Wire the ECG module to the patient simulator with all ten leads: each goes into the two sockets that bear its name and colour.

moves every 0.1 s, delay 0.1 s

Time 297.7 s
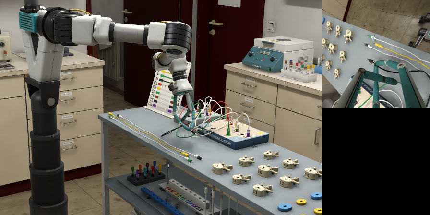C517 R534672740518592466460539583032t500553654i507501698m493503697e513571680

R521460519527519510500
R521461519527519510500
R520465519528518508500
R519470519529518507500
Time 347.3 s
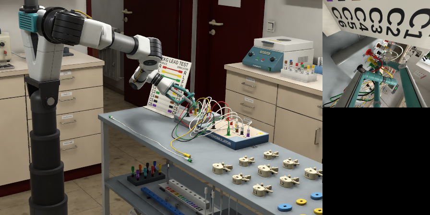C517 R542679828581556484555418485038t500553654i507508699m493509699e489599757

R496514500
R496515500
R496515499i491490496m509490496
R496514499i491488496m509488496
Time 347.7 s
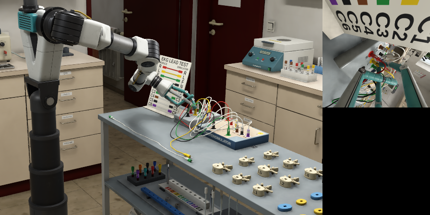C517 R541681829581556484554417485043t500553654i506513699m493515700e488600758

R497511499i490490496m509490496
R497510499
R497508499
R499503499
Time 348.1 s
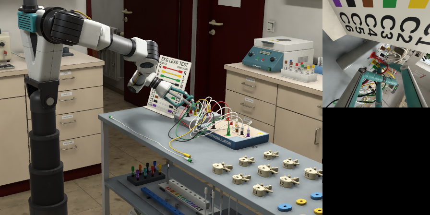C517 R541682829582556484554417485045t500553654i506515699m492516699e487601758

R502497498
R504492498
R505489498
R503491498
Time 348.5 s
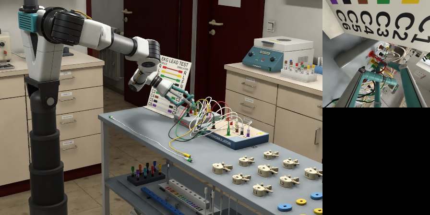C517 R542680828581557484555418485036t500553654i506506698m492508699e489600757

Ri491498497m509498497
Ri492502498m508502498
Ri493504498
Rm510501497
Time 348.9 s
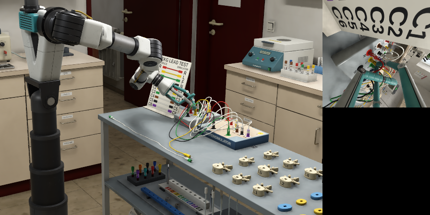C517 R542679828580557484555418485033t500553654i505503698m493506698e489599756

Rm511500496
Ri508504500m494504500
Ri507504499m492504500
Ri507503499m491505500
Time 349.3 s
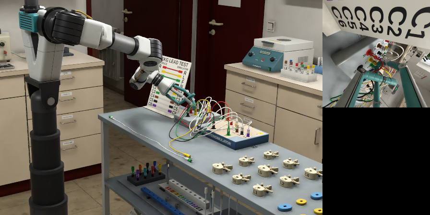C517 R543678828581557484555418485040t500553654i510507697m489508698e490599756

Ri503501500m496501500
Ri500500502m501498501
Ri499499502m503497501
Ri498499502m503497501
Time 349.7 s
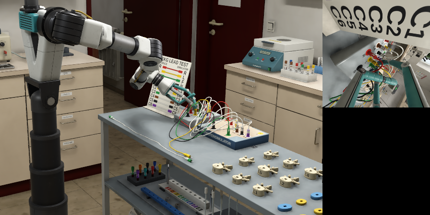C517 R543679828581557484555418485043t500553654i512508698m487508699e490599756

Ri499499501
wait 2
R495484501500498501500e507488498
R490469501500497502500e514477493
R486450499500494504500e523465486
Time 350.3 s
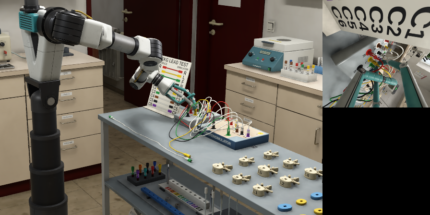C517 R542678828580557484556418486040t500553654i511507699m489507699e490598756

R483442494498491506500e528460476
R485449483495485510500e534459461
R488465471492480514500e536463448
R492481461490476517500e535469437
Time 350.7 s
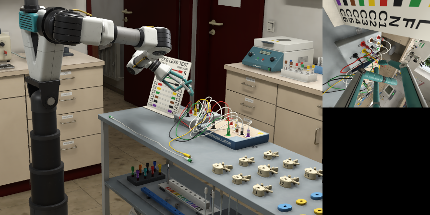C517 R536659826576564494564423497040t500553654i512507699m489507699e503581743

R494491457488474517500e530472434
R495495456488474517500
R495497458488474517500
R496496459488474518500
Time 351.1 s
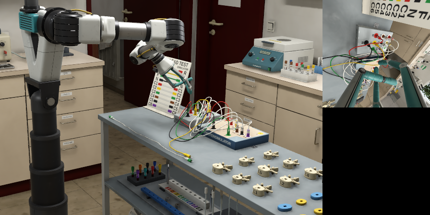C517 R534657811562578506574439528040t500553654i512507699m489507699e513572720

R496496459488474518500
R496496459488474518500
R496497459488474518500
R496497460488474518500
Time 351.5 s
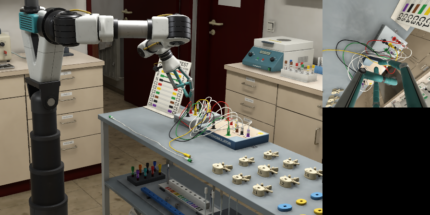C517 R532657797540591511571461559040t500553654i512507699m489507699e515566700

R496498461488474517500e498483465
R496498461488474517500
R495499461487474516500
R495500461486473515500
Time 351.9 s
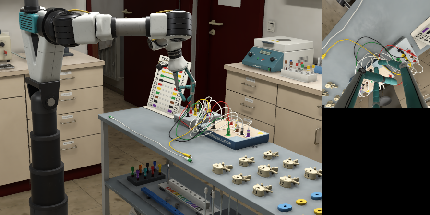C517 R530657784521598507556482581040t500553654i512507699m489507699e515562690

R494503461485473513500
R494506460483473510500
R493509460482472506500
R492512460481472502500
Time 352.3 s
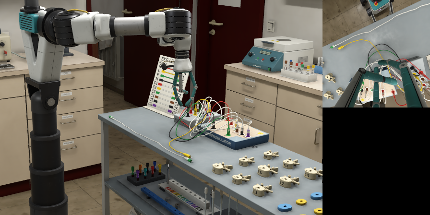C517 R527659767503600492523507597040t500553654i512507699m489507699e514560686

R490514461480472500500e501500507
R490516461480473498500e501499507
R490517462480473497500
R490518462481473496500
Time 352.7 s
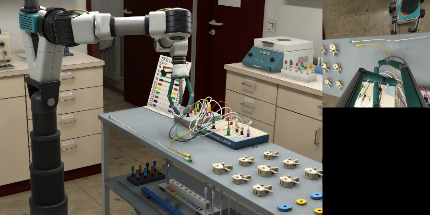C517 R525664752510595471490530595040t500553654i512507699m489507699e514561688

R489518461481473496500
R489519460481473496500
R490521460481474496500e501523498
R494528465485479496500
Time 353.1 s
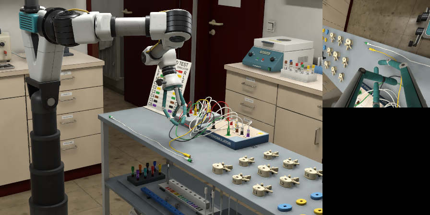C517 R522670736527585456462552577040t500553654i512507699m489507699e515565689

R499535471490485497500e499533492
R503534479494492498500e498531489
R504529486e497528489
R503518493e498515493
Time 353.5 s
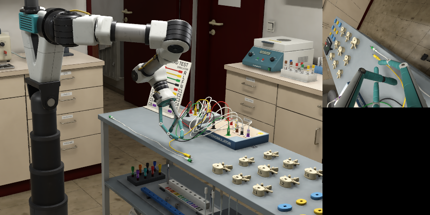C517 R523680727537579451452561563040t500553654i512507699m489507699e515573688

R501509497e499506497
R499503500501499500500e499503496
Re499502495
hold
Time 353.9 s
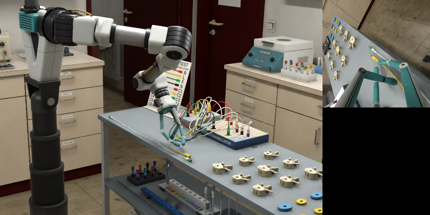C517 R524686725538579451452562562040t500553654i512507699m489507699e514578686

hold
hold
R501502498
R503507495e498508491
R506512491e496516487
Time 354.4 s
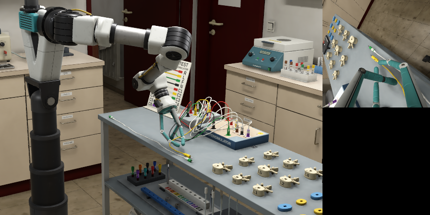C517 R525686725538579451451561562040t500553654i512507699m489507699e514578685

R507514490
R506513490
R504511494
R502509496
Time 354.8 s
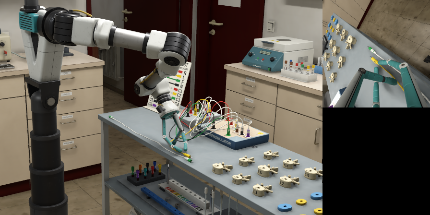C517 R527691722537579451451561562040t500553654i512507699m489507699e513582683

R501508497
R500505498
hold
Ri500502501m499502501
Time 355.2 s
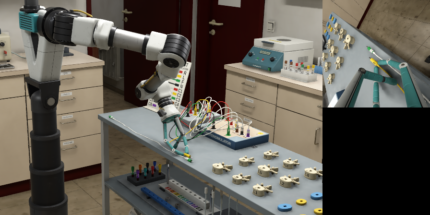C517 R528694721538579451451561562039t500553654i511505699m489505699e513584682

Ri500503502m499503502
Ri501505502m499504502
Ri501506502m498506503
Ri484494494m516493494
hold
Ri488494495m512495495
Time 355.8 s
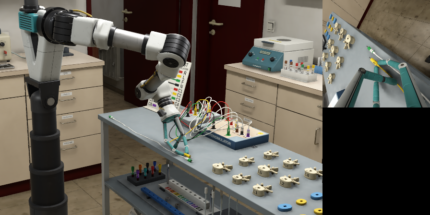C517 R528694720538579452451561562034t500553654i507504699m493503699e513584682

Ri490499497m510500497
Ri491500497m509502497
hold
hold
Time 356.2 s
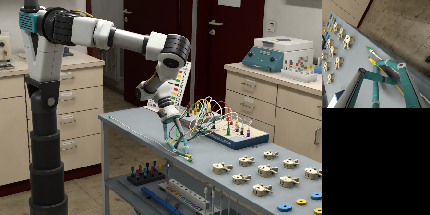C517 R528694720538579451451561562033t500553654i507503698m493503698e513584682

hold
hold
hold
R494486506502502501500
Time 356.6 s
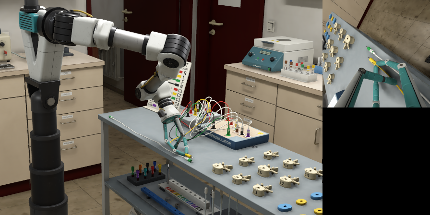C517 R528694720538579451451561562033t500553654i507503698m493503698e513584682

R491472512505505503500
R491454519509508505500
R496445523513510507500
R513444523518513508500e494470466
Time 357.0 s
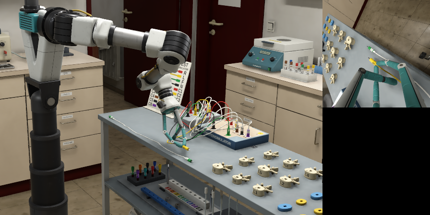C517 R526684725531584455453555569033t500553654i507503698m493504698e513580679

R531449520522516508500e491473462
R545456517525518508500e488476459
R552460516527518508500
R554462515527518508500
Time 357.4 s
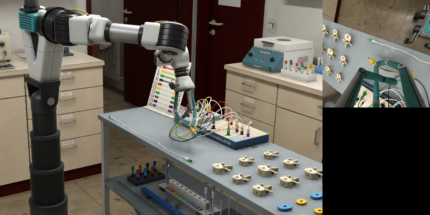C517 R536668733516596475464529589033t500553654i507503698m493504698e510570667

R554462515527518508500
R554464514527518507500
R554467514527518506500
R555472515528518504500
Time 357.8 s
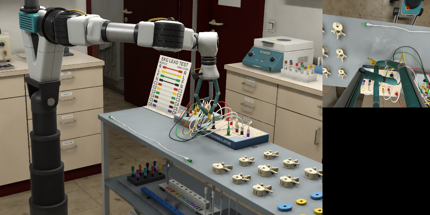C517 R557655742503599510487491599033t500553654i507503698m493504698e506567658

R555478516528518501500e498502495
R557486517528518498500e499503497
R557492517528518496500
R558497518528518494500
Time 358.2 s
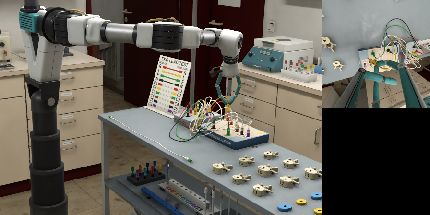C517 R578648750508591542509458590033t500553654i507503698m493504698e506567657

R558500518527518493500
R558502519527519493500
R555504519526518493500
R546513516522516494500
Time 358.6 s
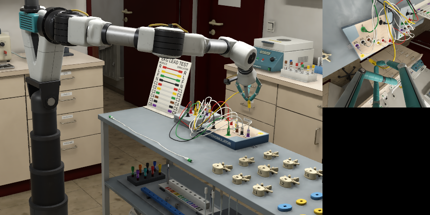C517 R601648758526572565523430568033t500553654i507503698m493504698e507574660

R534522513517512495500
R518532508510507496500e504524520
R506536504
R499538501
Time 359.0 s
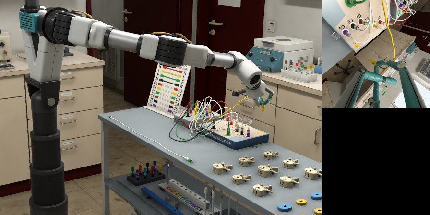C517 R611657762536560572526420554033t500553654i507503698m493504698e509581666

R497537500
R497534501
R497528501500501500500
R497518501
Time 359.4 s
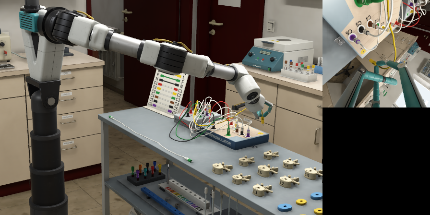C517 R611669762536559572525420554033t500553654i507503698m493504698e509587670

R497508500
hold
hold
hold
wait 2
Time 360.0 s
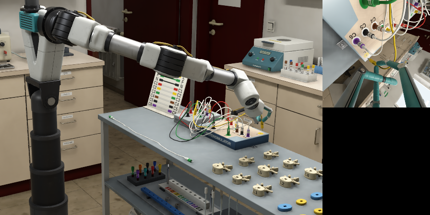C517 R611673762536559572526420553033t500553654i507503698m493504698e509591672

R497496501
hold
R497496500
hold
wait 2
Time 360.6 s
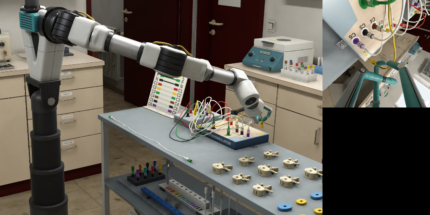C517 R611672762536559572526420553033t500553654i507503698m493504698e509590671

R498499501501500503500
R498501500502500506500
R499502500502500509500
R499503499502500509500
R498502500
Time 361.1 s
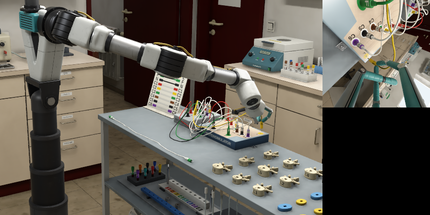C517 R611673762532561573532421552033t500553654i507503698m493504698e509592676

R497503500
R497503500
R497503500500500500500
R497502500
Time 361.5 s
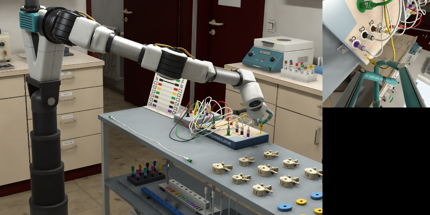C517 R611675762530561574535421551033t500553654i507503698m493504698e509594678

R497502500
hold
hold
hold
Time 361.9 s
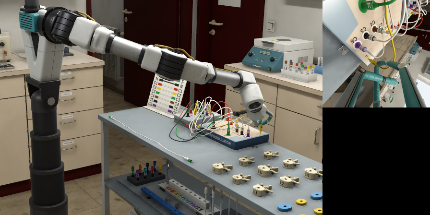C517 R611676762529561574535421551034t500553654i507504698m493506698e509595678

R497502500
R497505499
R497509498
R496511498
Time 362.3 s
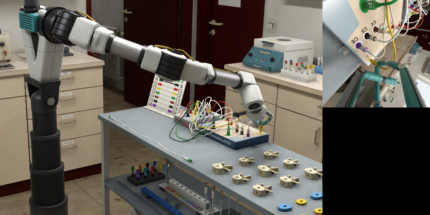C517 R611678761530561574535421551036t500553654i507506698m493507698e509596679

R496513498
R496513498
R496514498
R496515498i490491496m508491496
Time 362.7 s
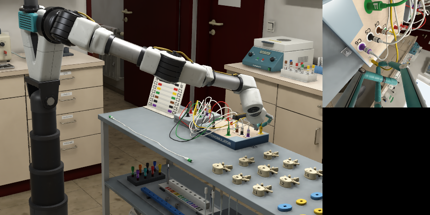C517 R611680760530560574535421550041t500553654i508511699m494512698e509598681

R496513498i490489496m507489497
R496510498
R496509498i491490496m506489497
R496508498i491492497m508491497
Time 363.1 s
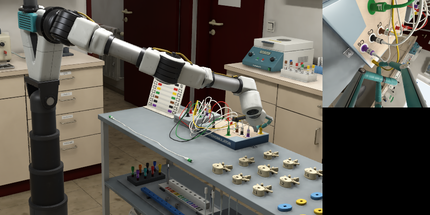C517 R610681760530559574534420550041t500553654i508511699m494513698e508599681

R497503500e502498504
R498497503e503494504
R499492505
R499489506
